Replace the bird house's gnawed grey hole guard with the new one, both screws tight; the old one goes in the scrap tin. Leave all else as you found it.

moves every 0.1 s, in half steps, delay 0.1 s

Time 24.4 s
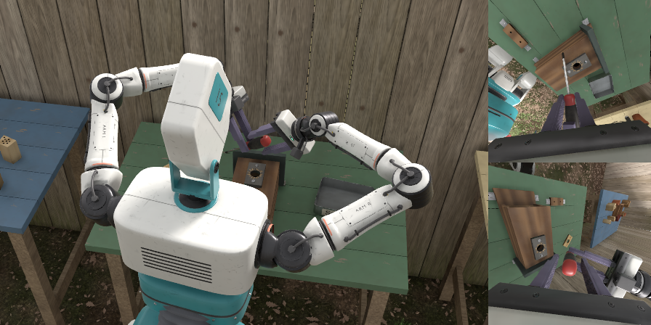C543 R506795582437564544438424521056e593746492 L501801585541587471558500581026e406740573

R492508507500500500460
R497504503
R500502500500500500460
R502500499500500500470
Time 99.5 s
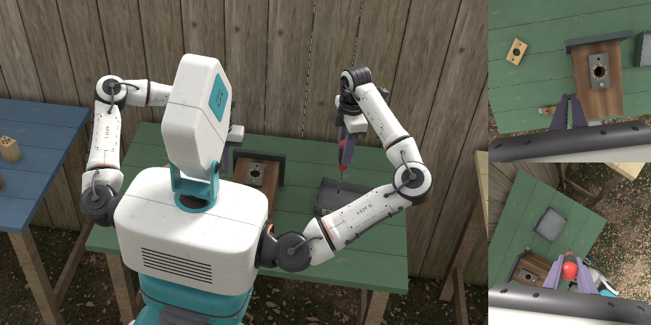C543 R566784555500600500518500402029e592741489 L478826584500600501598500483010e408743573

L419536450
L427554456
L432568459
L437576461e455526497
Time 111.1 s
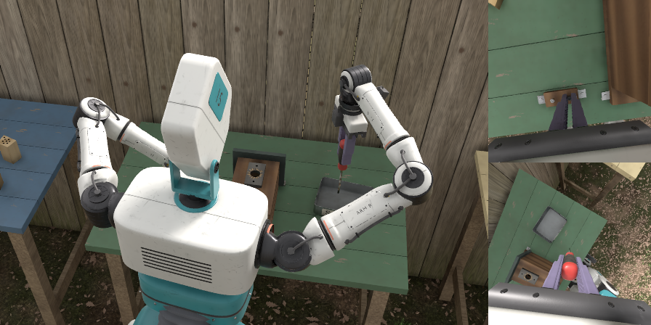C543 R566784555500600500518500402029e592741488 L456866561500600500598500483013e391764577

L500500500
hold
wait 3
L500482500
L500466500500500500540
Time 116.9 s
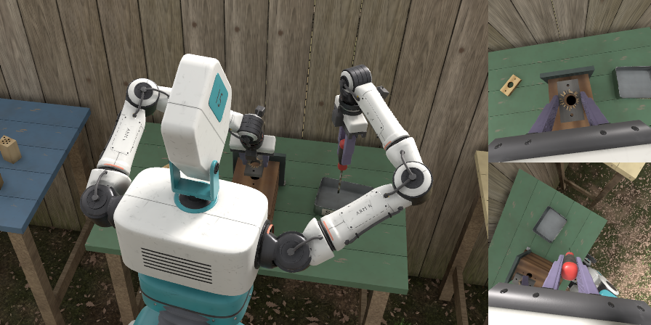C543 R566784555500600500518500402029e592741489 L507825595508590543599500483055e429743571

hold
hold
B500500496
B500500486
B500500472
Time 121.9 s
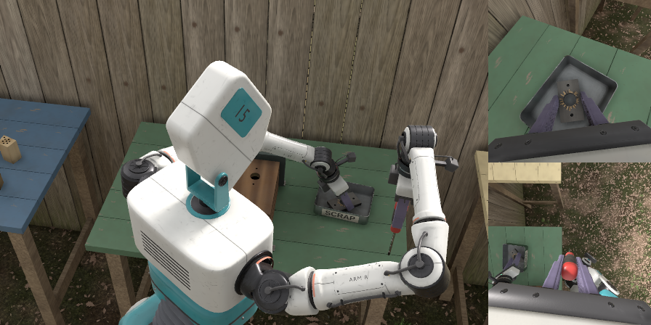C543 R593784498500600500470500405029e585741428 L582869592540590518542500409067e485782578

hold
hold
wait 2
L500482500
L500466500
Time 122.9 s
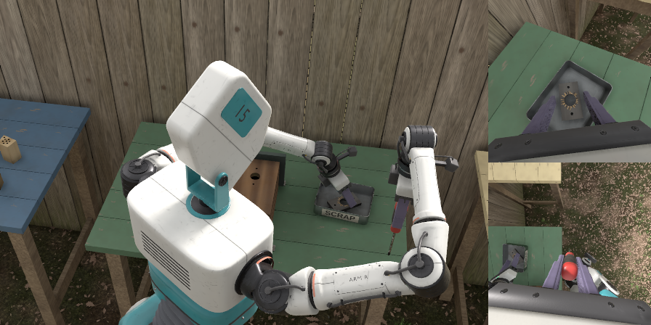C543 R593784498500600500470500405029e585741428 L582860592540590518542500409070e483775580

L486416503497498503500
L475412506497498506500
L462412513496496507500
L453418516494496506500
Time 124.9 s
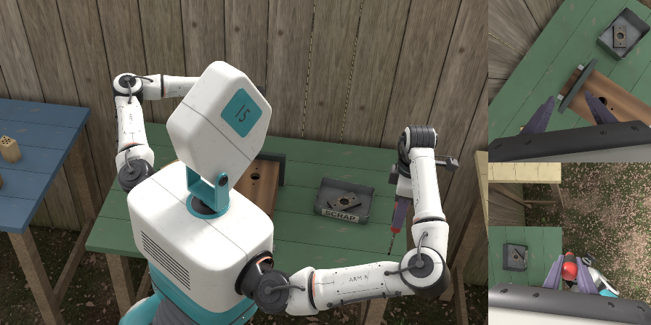C543 R593784498500600500470500405029e585741428 L498830618518598508555497416076e412759598

L398500531496496507500e433512479
L398500531497496508500
L398502531497496508500
L400504533497494508500
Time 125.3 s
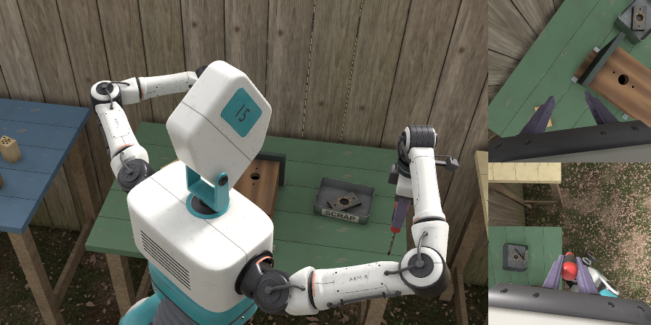C543 R593784498500600500470500405029e585741428 L473830626512599505558498419076e394764592

L404508531496494510500
L410518529496496510500
L427542523496496507500
L441566517497496508500
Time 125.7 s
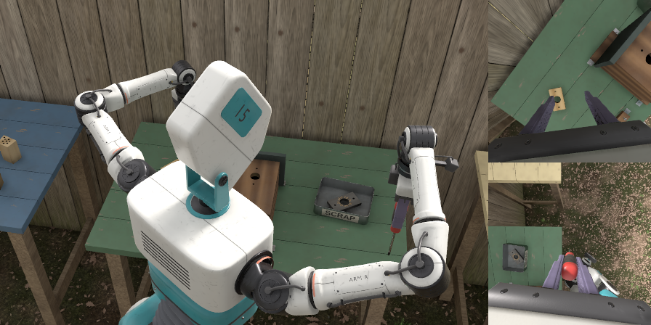C543 R593784498500600500470500405029e585741428 L452833633506600502561498421076e386769588

L451584516497496508500
L458592514499496507500
L463588511499496504500
L472576509
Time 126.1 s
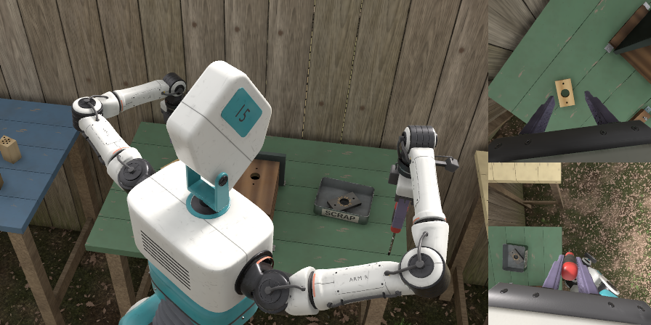C543 R593784498500600500470500405029e585741428 L441852636500600500564500423076e386772587

L483552506
L492530503
hold
L500502500
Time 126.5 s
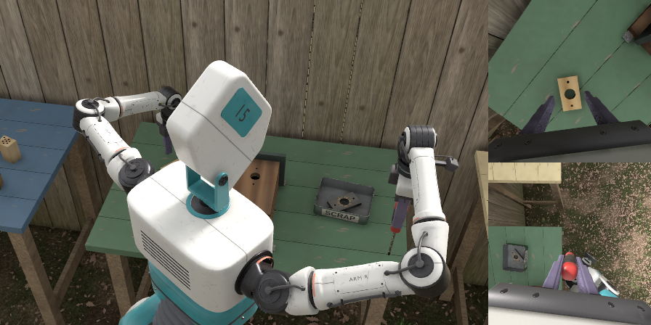C543 R593784498500600500470500405029e585741428 L438862637500600500564500423076e386773588

hold
L500500500
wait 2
L500506500
L501514499
L500524497
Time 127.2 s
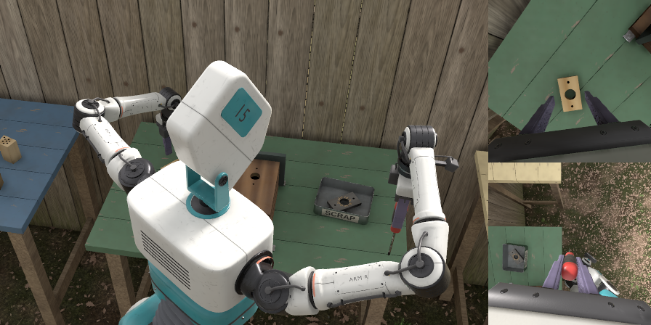C543 R593784498500600500470500405029e585741428 L438863637500600500564500423076e386773588

L500530497501498501500
L500528497
L500524497500500500460
L500516500500500500460
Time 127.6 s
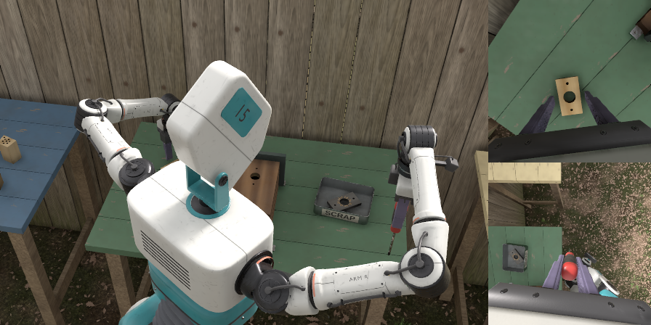C543 R593784498500600500470500405029e585741428 L438869637500600500565501424076e388774589

L501508501500500500460
L501502501500500500460
L500502500500500500490
L500502500500500500490
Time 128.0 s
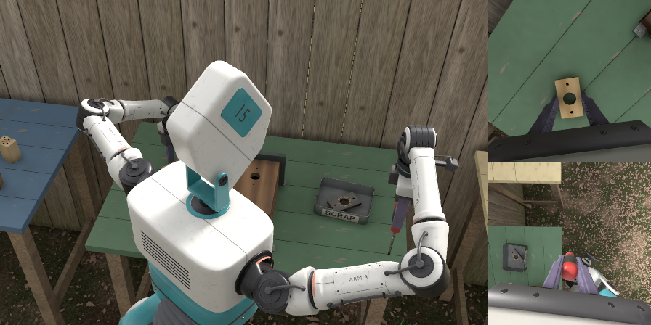C543 R593784498500600500470500405029e585741428 L438871637499600500565500424055e388774589

L500502500500500500490
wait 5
L499484501
L499468501
L500462500
L500462497
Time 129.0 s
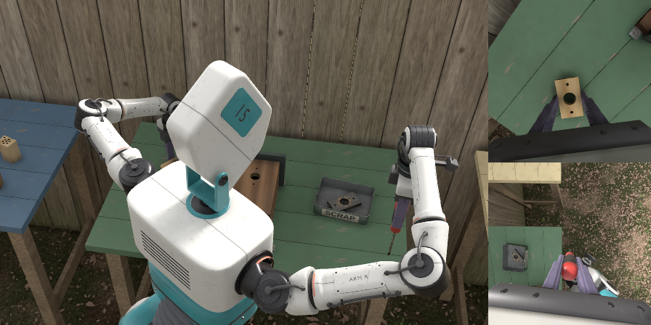C543 R593784498500600500470500405029e585741428 L438865637500600500565501424055e386773588

L501446499
L501428499
L511422491
L525426483
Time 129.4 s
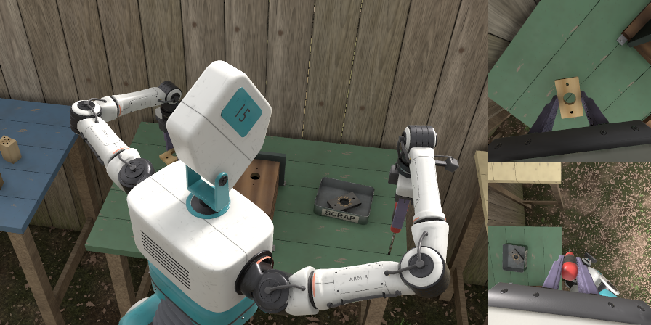C543 R593784498500600500470500405029e585741428 L439851636500600501565501424055e384772586

L542434472
L554440463
L558444459
L558446459e525478514
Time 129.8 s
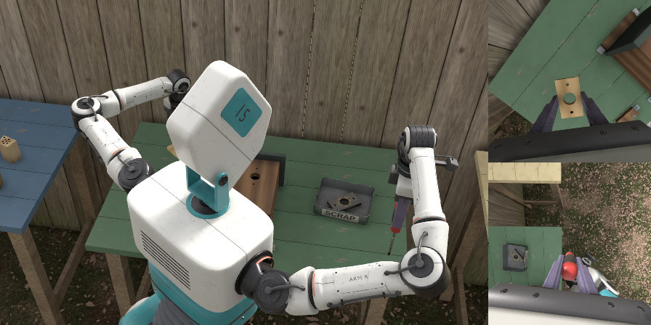C543 R593784498500600500470500405029e585741428 L450837628499600501565501424055e387770588

L558448459e527474515
L552452462e530476515
L540466472
L525478483
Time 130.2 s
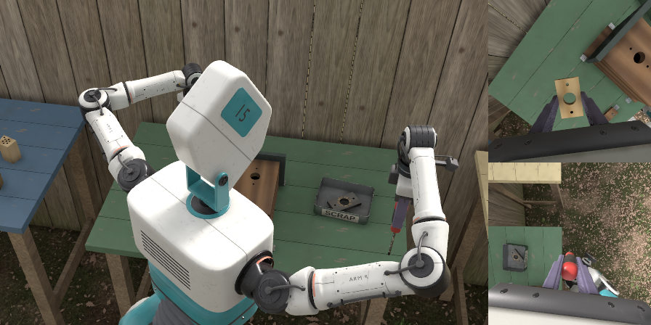C543 R593784498500600500470500405029e585741428 L461827620499600501565501424055e392765591

L513488493
hold
hold
hold
B500500504
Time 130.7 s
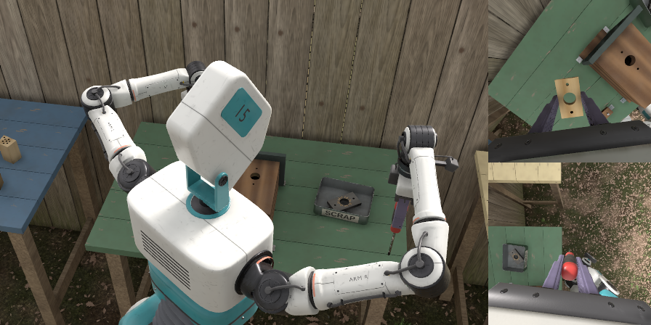C543 R593784498500600500470500405029e585741428 L463825619499600500565501424055e393764592

B500500514
B500500529
L497502500 B500500543
R498498504 B500500554
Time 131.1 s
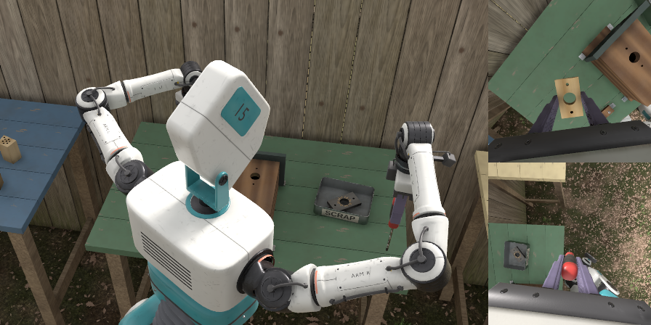C543 R591784506500600500476500403029e588741438 L454825619499600500569501428055e384764585

L497500500 B500500563
R498500501 B500500568
B500500570
B500500568
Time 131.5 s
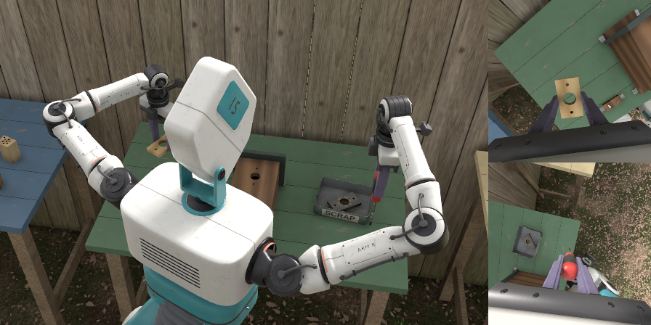C543 R581784531500600499495499400029e592741464 L424826614500600500582500443055e362765566

B500500562
B500500553
B500500542
B500500529
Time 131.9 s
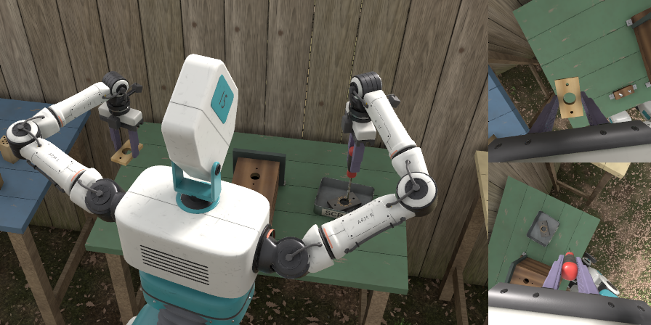C543 R569784551501600499513499401029e592741486 L399826605500600500591500459055e348765548

R502500499 B500500514
R503500497 L503500501
hold
hold
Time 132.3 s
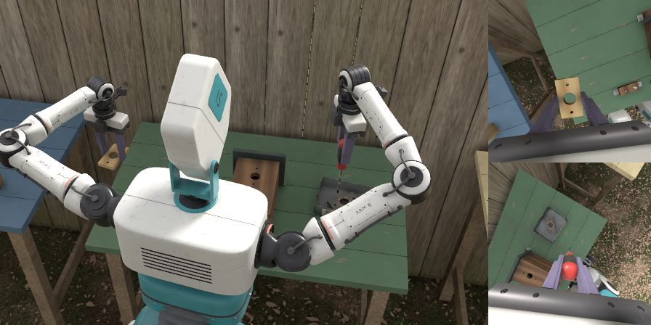C543 R566784555500600500517500401029e592741489 L395826602499600500593500462055e346764545

hold
L515500500
L535500497500498500500
L563500495500496500500
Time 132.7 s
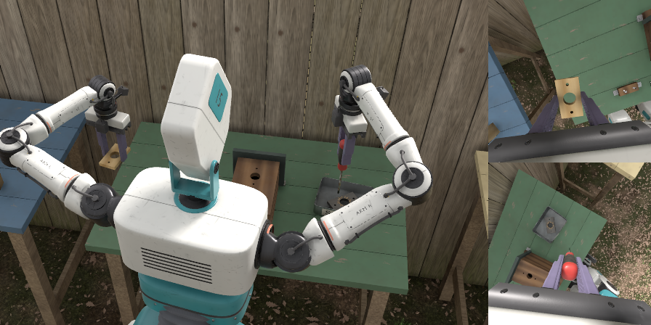C543 R566784555500600500517500401029e592741489 L397826602499600500593501462055e348764547

L584500492500496500500
L596500492500494500500
L603500493499494498500e554476550
L604502492499494498500e559472548
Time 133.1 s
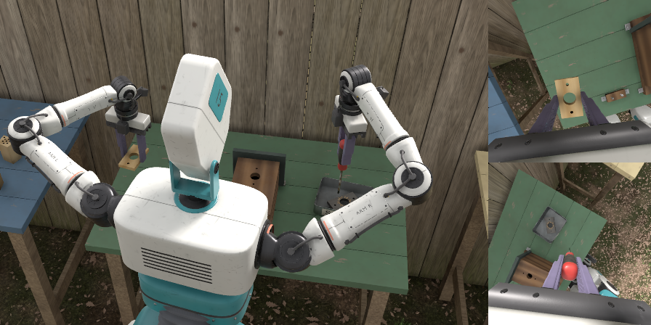C543 R566784555501600500517500401029e592741489 L416826601499600500594501466055e358759558

L604500492501494497500
L604500492502494499500
L604500490500494500500
L604500492499494498500
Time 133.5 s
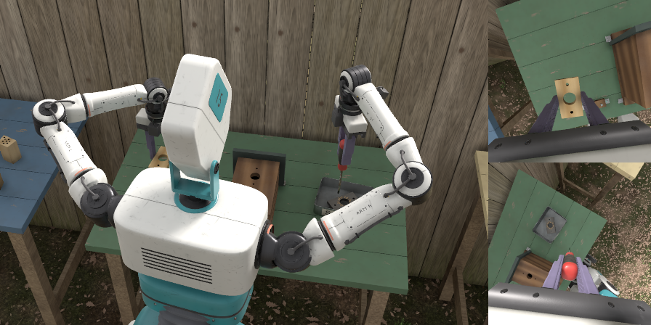C543 R566784555501600500517500401029e592741489 L439826599499600500596501470055e374755568

L603500493501496497500
L603500493501496497500e586484527
L604500492499494498500
L603500493500494500500
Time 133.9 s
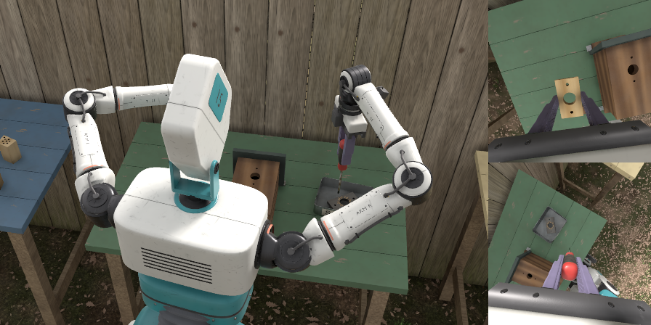C543 R566784555501600500517500401029e592741489 L462826597499600500597500474055e394752575

L602502491502494499500
L604500492501494497500
L603502493501494497500
L599508494
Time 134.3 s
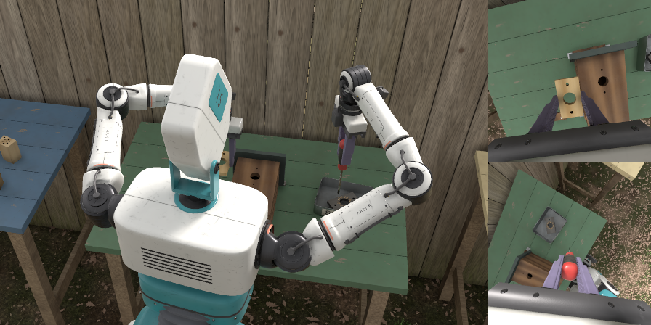C543 R566784555501600500517500401029e592741489 L483826595499600500598501479055e410752577

L592514494501496497500
L573530493
L551542496502498499500
L527540500
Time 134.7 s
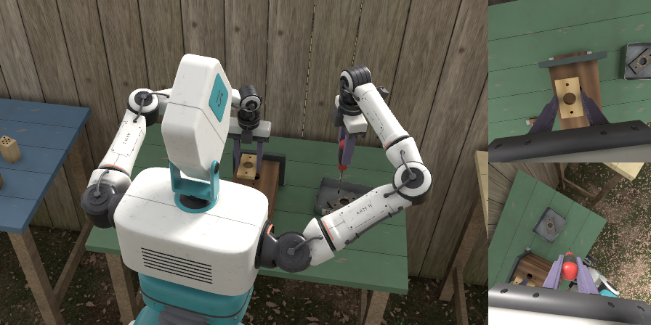C543 R566784555500600500517500401029e592741489 L502830593500600500598500482055e430756575

L511526501
L502512499
L500504500
hold
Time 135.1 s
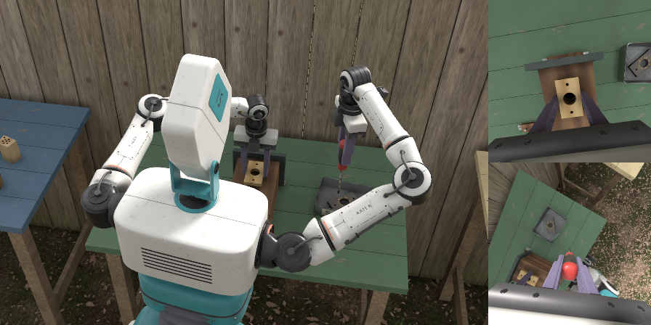C543 R566784555500600500517500401029e592741489 L506836593500600500598500482055e434759575

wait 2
L500502500
L501504502498498501500
L501508502
L501508502
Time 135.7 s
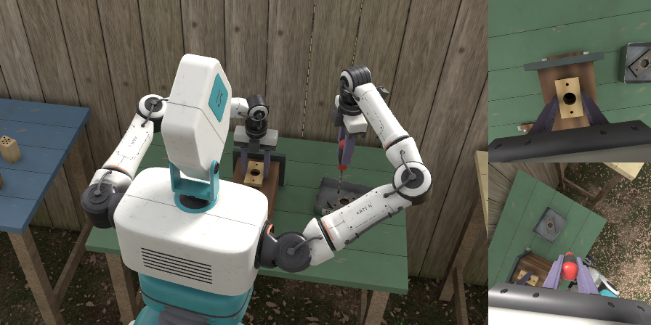C543 R566784555500600500517500401029e592741489 L506837594500600500599500483055e435760575

L500506500500500500521
L500502500
hold
hold
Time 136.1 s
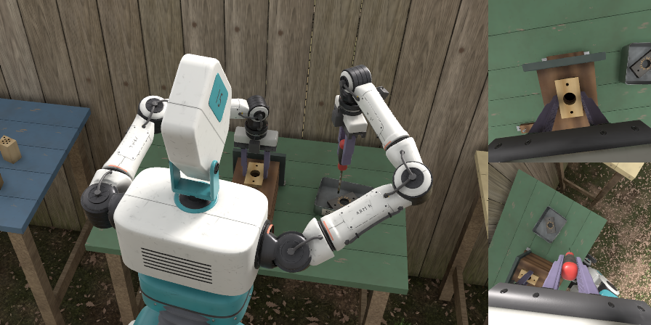C543 R566784555500600500517500401029e592741489 L506838594500600500599500483055e435761575

hold
hold
hold
hold
L500482500
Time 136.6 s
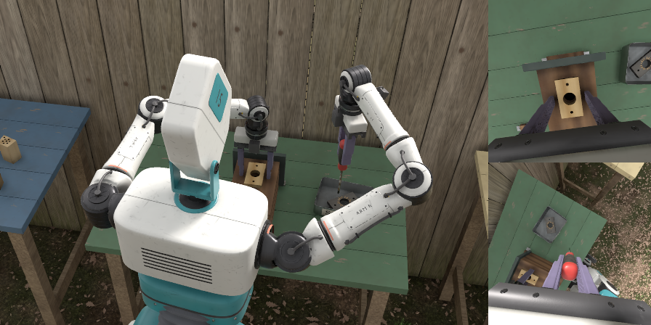C543 R566784555500600500517500401029e592741489 L506838594500600499599500483076e435761575

L500466500499500498460
L497466497499500498460
L489474493500500500460
L471476482500500500460
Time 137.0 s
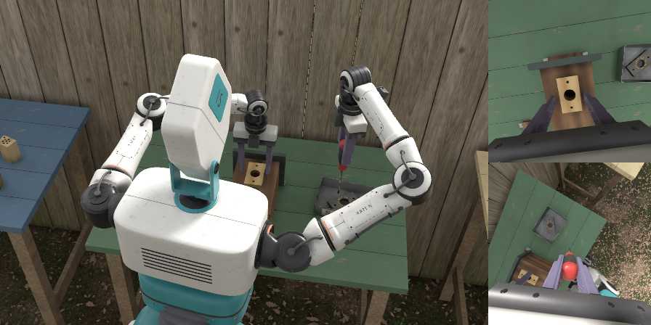C543 R566784555500600500517500401029e592741489 L505832593500600499599500483049e433757575

L450480468500500500475
L429488455
L415498443e411472505
L407504439e408476500
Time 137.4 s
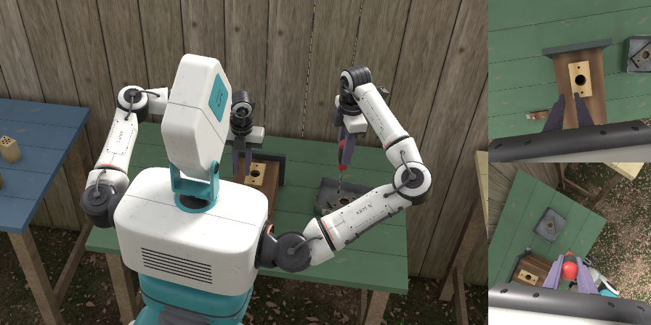C543 R566784555500600500517500401029e592741489 L493829585501600500599499483024e421753576

L407506439
L410510441
L413516444
L426536452
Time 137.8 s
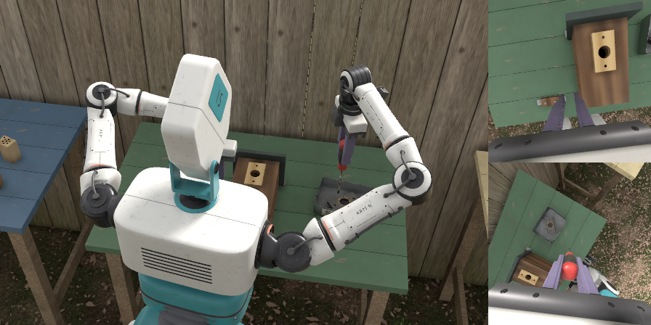C543 R566784555500600500517500401029e592741489 L471831571501600500599499483024e397750575

L439560461
L450582470
L460594473
L466592477500500500500
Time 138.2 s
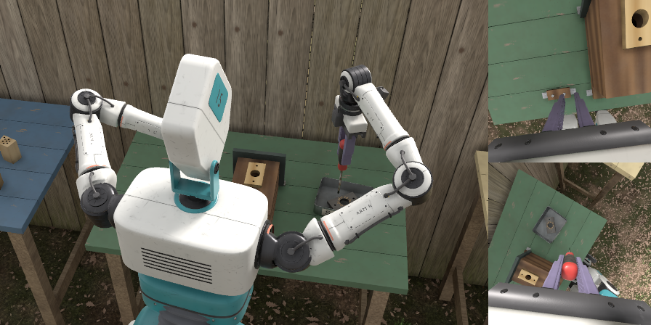C543 R566784555500600500517500401029e592741489 L460848563501600500599499483024e389758575

L471580482e495534504
L481554487e499522503
L492530494
L497514499
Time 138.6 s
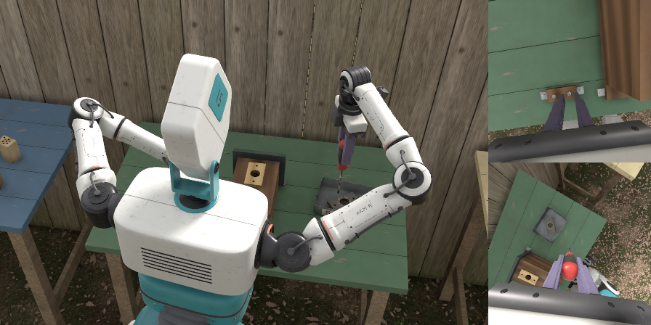C543 R566784555500600500517500401029e592741489 L456861560501600500599499483024e387764576

hold
hold
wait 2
L500506500
L501514502
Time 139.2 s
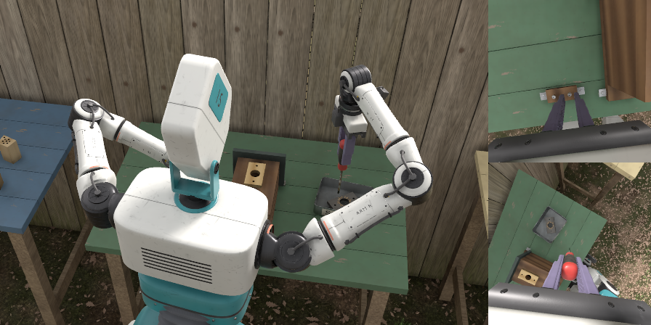C543 R566784555500600500517500401029e592741489 L455862560501600500599499483024e388764576

L501520502
L503522501
L502518499
L500510500
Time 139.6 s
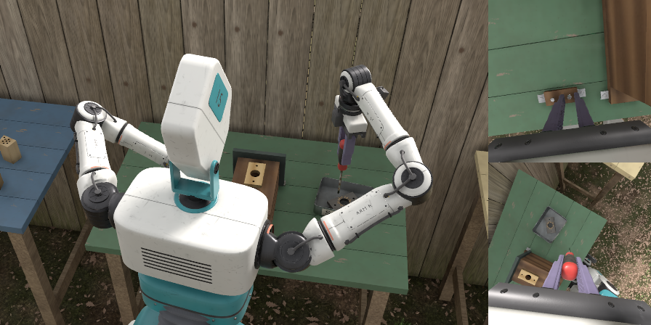C543 R566784555500600500517500401029e592741489 L456866561501600500599499483024e389767577

L500504500
hold
hold
L500500500500500500476
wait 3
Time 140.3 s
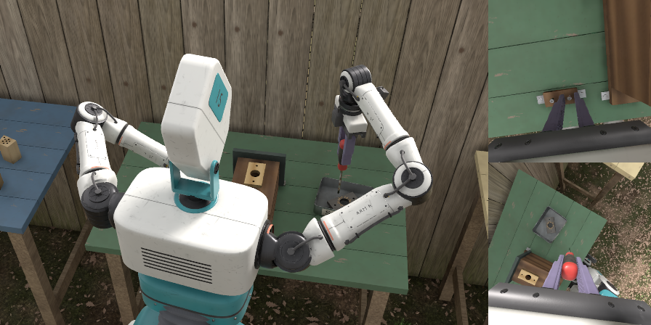C543 R566784555500600500517500401029e592741489 L456867561501600500599499483016e389767577

hold
hold
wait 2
L500482500
L500466500
